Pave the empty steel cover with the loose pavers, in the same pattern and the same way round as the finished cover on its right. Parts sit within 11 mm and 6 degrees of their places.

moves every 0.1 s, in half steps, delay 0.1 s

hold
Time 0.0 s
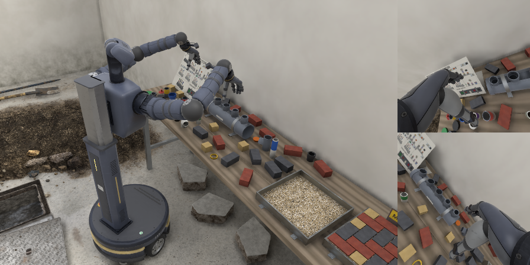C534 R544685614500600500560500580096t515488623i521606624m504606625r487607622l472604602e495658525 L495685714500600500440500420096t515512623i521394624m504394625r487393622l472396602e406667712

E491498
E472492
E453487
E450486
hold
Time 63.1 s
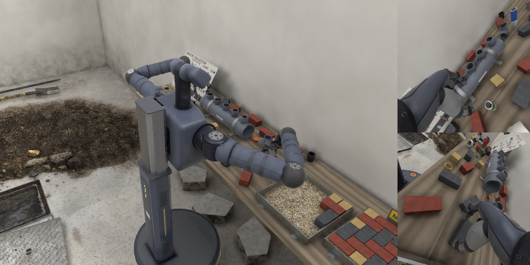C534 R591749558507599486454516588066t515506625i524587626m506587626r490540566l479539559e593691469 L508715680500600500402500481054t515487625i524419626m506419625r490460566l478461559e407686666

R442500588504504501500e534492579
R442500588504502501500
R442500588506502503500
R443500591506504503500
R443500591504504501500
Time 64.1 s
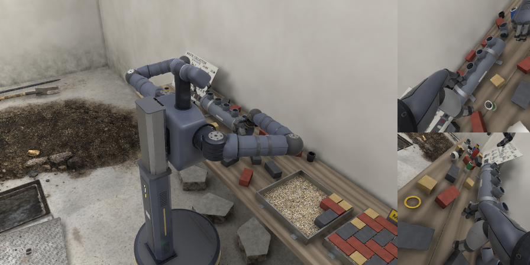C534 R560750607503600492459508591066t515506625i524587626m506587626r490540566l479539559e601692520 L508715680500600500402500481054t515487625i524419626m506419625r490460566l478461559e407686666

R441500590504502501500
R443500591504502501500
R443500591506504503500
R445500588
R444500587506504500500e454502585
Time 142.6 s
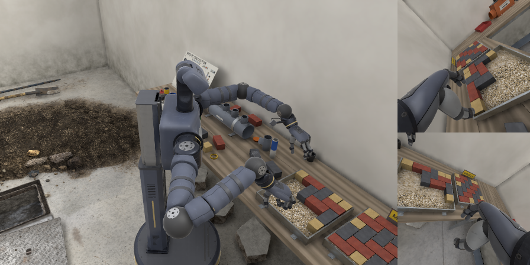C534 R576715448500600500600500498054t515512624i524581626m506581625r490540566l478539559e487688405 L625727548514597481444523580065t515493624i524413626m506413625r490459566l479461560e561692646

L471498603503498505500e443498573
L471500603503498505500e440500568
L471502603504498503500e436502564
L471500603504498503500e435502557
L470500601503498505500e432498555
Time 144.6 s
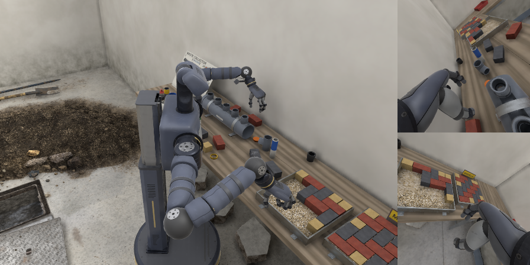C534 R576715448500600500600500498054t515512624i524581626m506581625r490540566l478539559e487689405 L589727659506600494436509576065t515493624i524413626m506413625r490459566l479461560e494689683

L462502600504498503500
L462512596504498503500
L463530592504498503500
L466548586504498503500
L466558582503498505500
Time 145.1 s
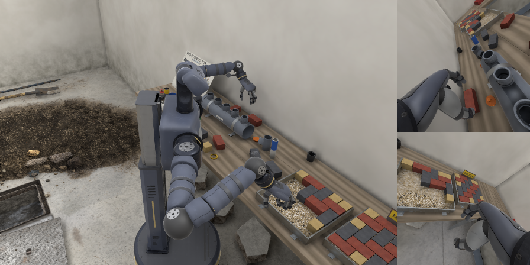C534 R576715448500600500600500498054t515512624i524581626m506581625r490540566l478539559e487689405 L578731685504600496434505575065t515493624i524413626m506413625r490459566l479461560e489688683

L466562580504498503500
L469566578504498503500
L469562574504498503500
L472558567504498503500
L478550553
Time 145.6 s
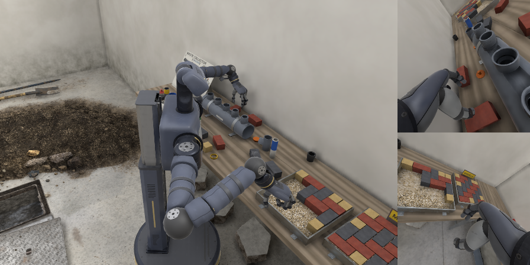C534 R576715448500600500600500498054t515512624i524581626m506581625r490540566l478539559e487689405 L569748706501600499432502574065t515493624i524413626m506413625r490459566l479461560e493690683

L485540536
L491526521
L497512510
hold
hold
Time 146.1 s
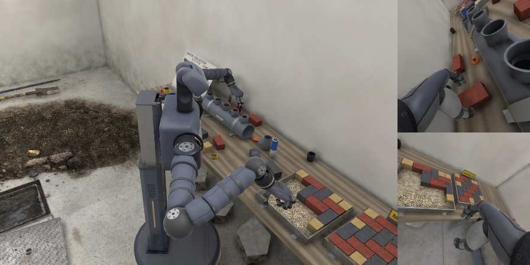C534 R576715448500600500600500498054t515512624i524581626m506581625r490540566l478539559e487689405 L567756714501600499432501573065t515493624i524413626m506413625r490459566l479461560e497691683

hold
L500524498
L500546498t500496500i500503500m500504501
L500544498t500488500i500511500m500512501
L500528498i500511500m500512500
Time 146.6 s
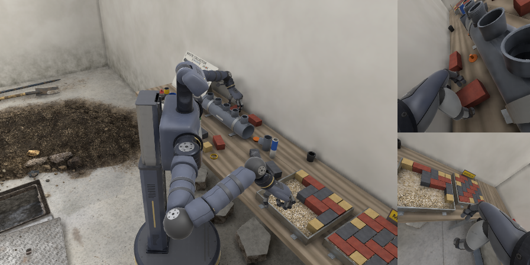C534 R576715448500600500600500498054t515512624i524581626m506581625r490540566l478539559e487689405 L567763713501600499432501573057t515489625i524417626m506418626r490459566l479461560e498693683

L498512500t500489500i500511500m500513500
Lt500498499i500501499m500502499
L500500500t502482496i499507498m500508497r500500498l500499498
Lt503465490i499515496m500515494r500500497l501500497
L500500500t504457485i498520495m499520492l501500497
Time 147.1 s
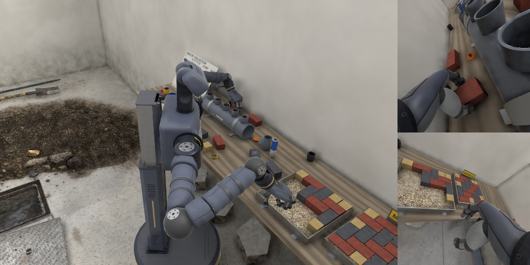C534 R576715448500600500600500498054t515512624i524581626m506581625r490540566l478539559e487689405 L566765713501600500432501573043t515483624i523425625m506425625r490459564l479461558e499693683

Lm499520493r500500497l501499497
L500496498t505456484i498523495m499523492r500500497l501499497
L503478492500498500500t505457484
L504454484500496500500i498523494r500499497l500500498
L508430471500494500500
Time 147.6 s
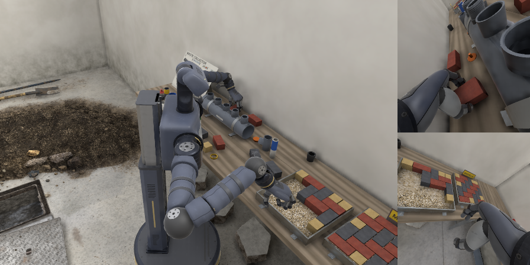C534 R576715449500600500600500498054t515512624i524581626m506581625r490540566l478539559e487689405 L567761712500600500431501572042t515483624i523426625m506426625r490459560l479460554e496691683

L512414459500492500500i498522494m500522492r500499497l500500498
L515406450500490500500t504457484i498521494m500521492l500499498
L516408444500488500500t504458485m500521493r500499498
L520418432500484500500t504459486i498520495
L524428419500482500500
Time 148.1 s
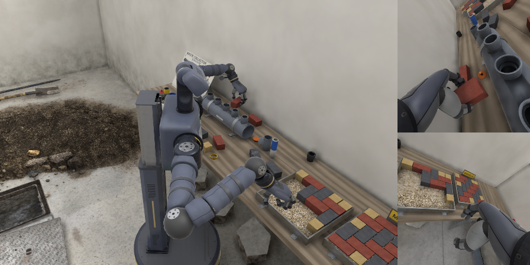C534 R576715448500600500600500498054t515512624i524581626m506581625r490540566l478539559e487689405 L571738698500600500424500565042t515483624i523426625m506426625r490458557l478459551e484686682

L527436411498482500500t504460486m499520493r500499499l500499499
L527440409498480500500i499519495
L527446407498480500500t504461487
L528454405498480500500e504502501
L530470399500478500500e514506502
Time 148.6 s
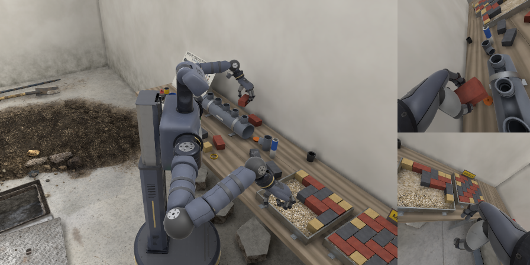C534 R576715448500600500600500498054t515512624i524581626m506581625r490540566l478539559e487689405 L579723673500600500413500550042t515483624i524426625m506426625r490457556l478458551e481684682

L531486395500476500500e524506503
L531494395498476500500e532510504
L533496396498478500500
L531498395498478500500
L531502393498476500500
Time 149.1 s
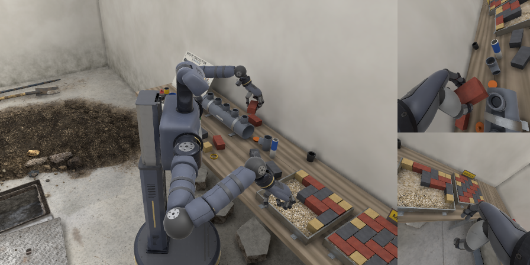C534 R576715448500600500600500498054t515512624i524581626m506581625r490540566l478539559e487689405 L587722645500600500405500531042t515483624i524426625m506426625r490457556l478458551e492687683

L531502393498476500500
L533502396500478500500
L533502396500478498500
L531502393500476500500
L531502393500476500500t503462487m500519493
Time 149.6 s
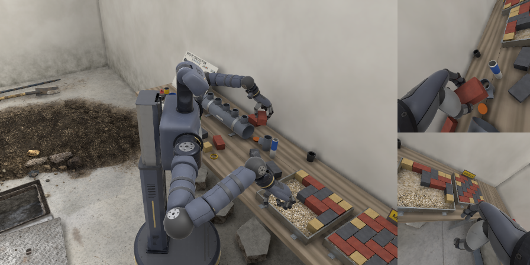C534 R576715448500600500600500498054t515512624i524581626m506581625r490540566l478539559e487689405 L596723617500600500401500510042t515483624i524426625m506426625r490457556l478458551e520696678

L531502395500478500500e624520439
L531502395498478500500e617512428
L531502395498476500500e610510421
L531504395500478500500e604508410
L531506395500478500500e595506400
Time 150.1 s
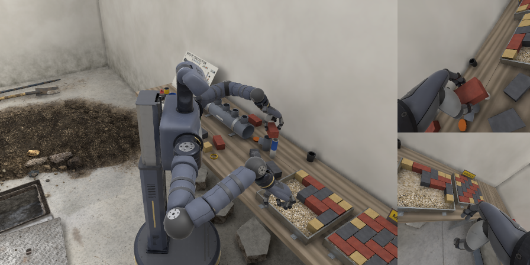C534 R576715448500600500600500498054t515512624i524581626m506581625r490540566l478539559e487689405 L605725588500600500401500489042t515483624i524426625m507426625r490457556l478458551e551700658

L531510395500478500500e584506395
L529516397500478498500e572504391
L528528399500478498500e559494395
L528538403500480500500e546492403
L528540405500480500500e539498396
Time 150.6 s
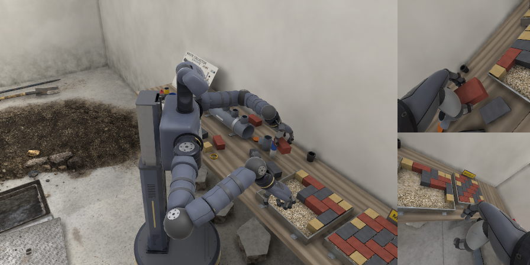C534 R576715448500600500600500498054t515512624i524581626m506581625r490540566l478539559e487689405 L613732561500600500405500469042t515483624i524426625m507426625r490457556l478458551e569700630

L528542405498480500500e529514395
L528542405498480500500e524502390
L528542405500480498500t505462488i498518496e515492393
L525538413500482498500e506500398
L523534422498484500500e499504407
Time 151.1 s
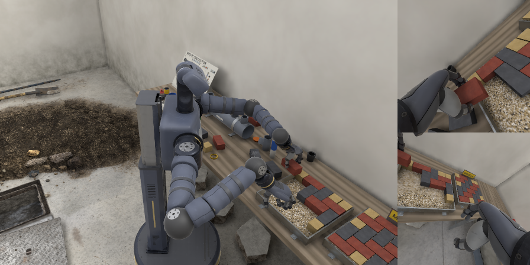C534 R576715448500600500600500498054t515512624i524581626m506581625r490540566l478539559e487689405 L621744535500600500413500452042t516483624i524426625m507426625r490457556l478458551e574701600

L516530444498488500500e496500429
L511522463500492500500e497488447
L506510483e497490475
Le499498496
L500496502498500498500
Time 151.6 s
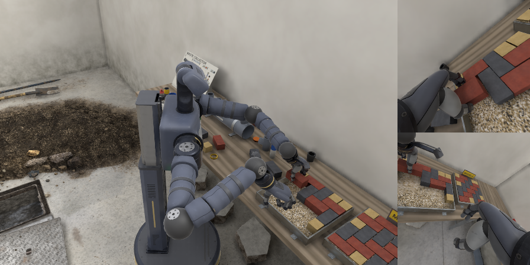C534 R576715448500600500600500498054t515512624i524581626m506581625r490540566l478539559e487688405 L624749526500600500416500446042t516483624i524426625m507426625r490457556l478458551e573700588

L498498502
hold
Lt503463488
L498502502
L497512506
L497534504t503462488
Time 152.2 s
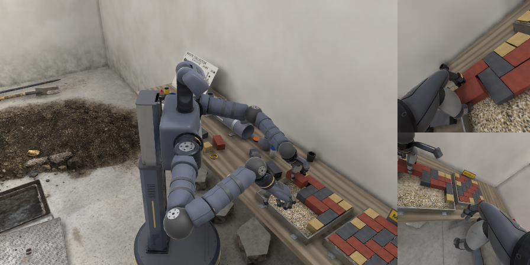C534 R576715448500600500600500498054t515512624i524581626m506581625r490540566l478539559e487689405 L623750526501600500416501446042t516483624i524426625m507426625r490457556l478458551e573701589

L500550502
L498548498e497520493
L500532498t502471492i498514497m499514495e499510494
L500518498500500500500t500490499i499505500m499505499
L500506500t500501500i500499500m500499500
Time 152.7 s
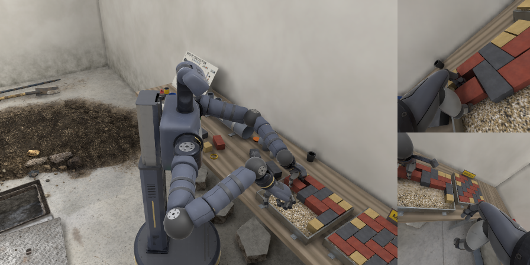C534 R576715448500600500600500498054t515512624i524581626m506581625r490540566l478539559e487689405 L623761526501600500416501446043t516483624i524425625m507425625r490457556l478458551e573706588

Lt500502500i500498500m500498500
L498500500500500498500t500502500i500497500m501497500
L498494500508500487500t500503500i500496500m500496500
L498486500516500476500t500505500i500494500m500494500r500501502l500501501
L498480500520500471500t499503500i500497500m499497500r500502506l501502505
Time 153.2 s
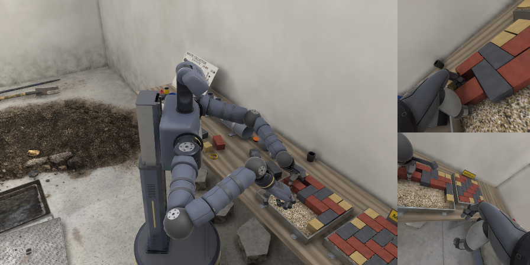C534 R576715448500600500600500498054t515512624i524581626m506581625r490540566l478539559e487689405 L624760527507600504416508446052t516488625i524421626m507421626r490457556l478458551e572705587

L502482502520500471500t499500500r500501504l500502504
L509490507513500482500r500503504l501501506e497508492
L517496510t500497500r500502504e497514504
L522500517t500496500l501500504
L522500515t500495500l500500502
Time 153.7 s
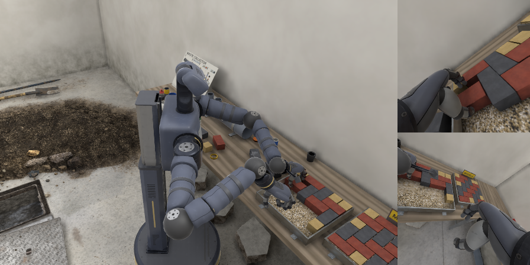C534 R576715448500600500600500498054t515512624i524581626m506581625r490540566l478539559e487689405 L626757528523596515419528448057t515491625i524419626m506419626r490461563l479461558e572706585

L518500513t500495500r500500502
L517500510t500494500r500499501
L509500507r500499501
hold
Lt500495499
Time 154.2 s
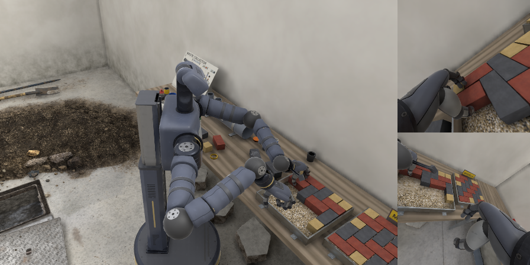C534 R576715448500600500600500498054t515512624i524581626m506581625r490540566l478539559e487689405 L630757531523596515419528448055t515489625i524419626m506419625r490460565l479461559e572706586

Lt500495499
hold
L500494500t500501500i500495500m500495500
L498474500t500504500i500494500m500492500
L498452502t500505500m500494500
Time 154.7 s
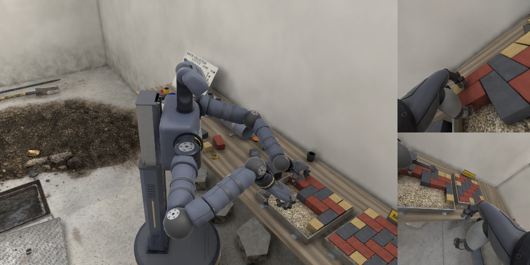C534 R576715448500600500600500498054t515512624i524581626m506581625r490540566l478539559e487689405 L630755531523596515419528448059t515489624i524415626m506415626r490460566l479461559e572705586

L504440517500506502500t500505500m500498500
L511432534497510504500
L517422551497514504500e510452572
L518414557497516504500e508446574
L520412557497516506500e504446573
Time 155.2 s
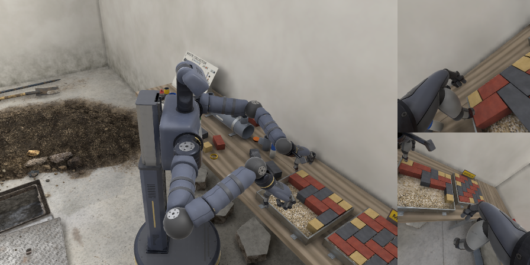C534 R576715448500600500600500498054t515512624i524581626m506581625r490540566l478539559e487689405 L633736540522597511414525455066t515493624i524413626m506412626r490460566l479461559e575694601

L520420557497518506500
L523440564497520506500
L524468570497520506500
L524488562499518506500
L516498545499514504500
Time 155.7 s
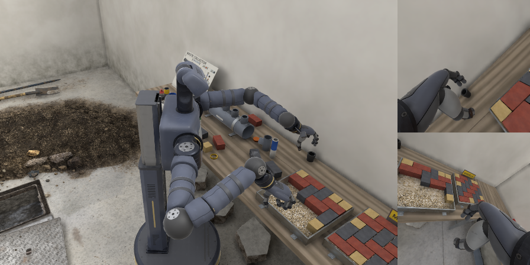C534 R576715448500600500600500498054t515512624i524581626m506581625r490540566l478539559e487689405 L639722557519598506406519471066t515493624i524413626m506412626r490460566l479461559e572688620

L507500521
hold
hold
hold
hold
B500500505
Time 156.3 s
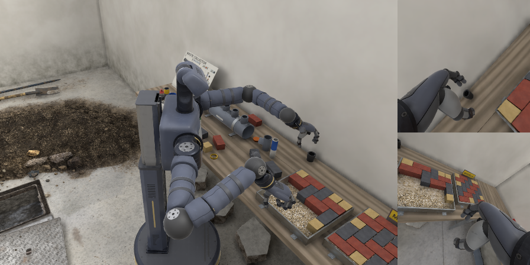C534 R576715448500600500600500498054t515512624i524581626m506581625r490540566l478539559e487689405 L640722559518598505405519474066t515493624i524413626m506412626r490460566l479461559e572688623

L500500500 B500500513
B500500523
L501500504 B500500531
R501500504 B500500540
L499500504 B500500547
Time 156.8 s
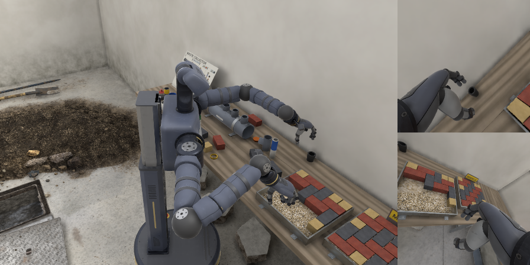C534 R583715456500600500600500506054t515512624i524581626m506581625r490540566l478539559e500689407 L638722572518598506408519466066t515493624i524413626m506412626r490460566l479461559e564688632

B500500554
B500500560
R501498503 L499500502 B500500566
B500500571
B500500575
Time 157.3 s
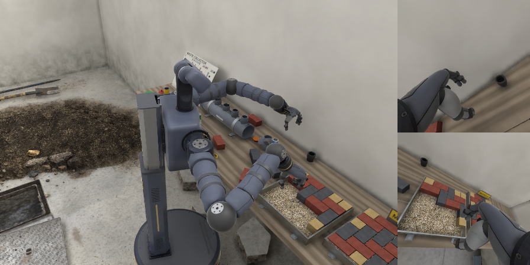C534 R600715482500600500596500528054t515512624i524581626m506581625r490540566l478539559e531689417 L628722608516598510417519447066t515493624i524413626m506412626r490460566l479461559e541688651

B500500579
L497500501 B500500581
B500500582
B500500583
B500500583
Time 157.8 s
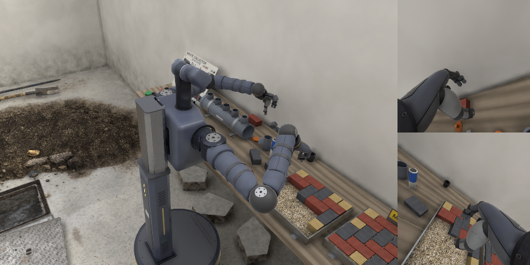C534 R612715522500600500584500555054t515512624i524581626m506581625r490540566l478539559e567689440 L602723651512598514437519425066t515493624i524413626m506412626r490460566l479461559e506688666

B500500581
B500500578
B500500575
B500500572
B500500567
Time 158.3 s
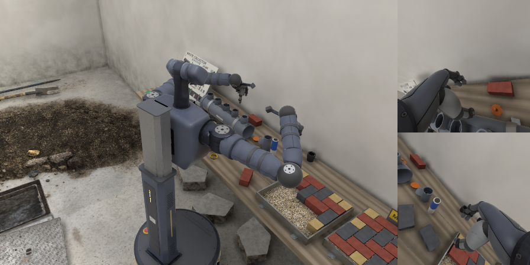C534 R613715564500600500564500577054t515512624i524581626m506581625r490540566l478539559e593689471 L565723683507598517462519410066t515493624i524413626m506412626r490460566l479461559e469688670

B500500560
R499500498 B500500553
L502498499 B500500546
R501500497 B500500539
B500500531
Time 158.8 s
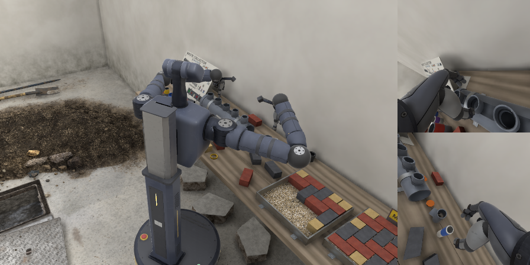C534 R605715592500600500547500588054t515512624i524581626m506581625r490540566l478539559e605689495 L535723699504598518481519404066t515493624i524413626m506412626r490460566l479461559e446688666

L501500497 B500500522
R501500498 B500500513
L503500497
hold
hold
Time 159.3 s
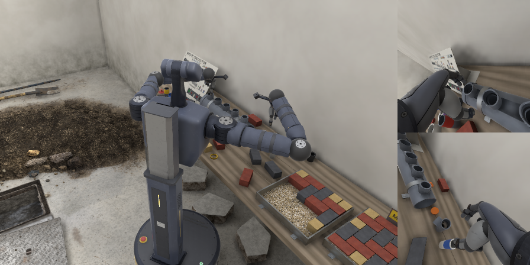C534 R603715599500600500541500591054t515512624i524581626m506581625r490540566l478539559e607689500 L526723702503598518487519403066t515493624i524413626m506412626r490460566l479461559e440688665

hold
hold
L485500514498506501500
L469500529496512501500
L452504544494518500500
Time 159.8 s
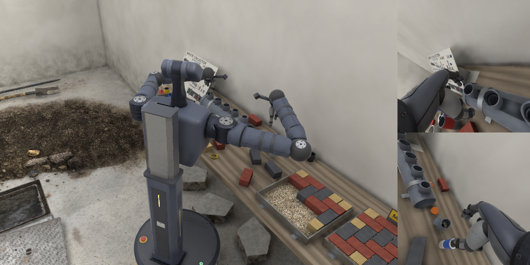C534 R603715599500600500542500591054t515512624i524581626m506581625r490540566l478539559e607689500 L523723705503599517482517403066t515493624i524413626m506412626r490460566l479461559e437688665

L442512551492522500500
L437526557492524502500
L437536559492526502500e437516497
L436542561492526502500e440514494
L436542561492524502500
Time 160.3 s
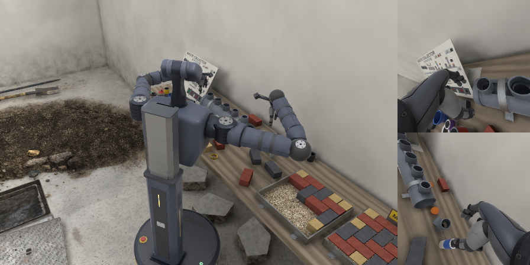C534 R603715599500600500542500591054t515512624i524581626m506581625r490540566l478539559e607689500 L507730720504600509461510409066t515493624i524413626m506412626r490460566l479461559e419692665

L436542559493524504500
L437544559495526504500
L441550556495524504500
L445558550495522504500
L457562541497518503500
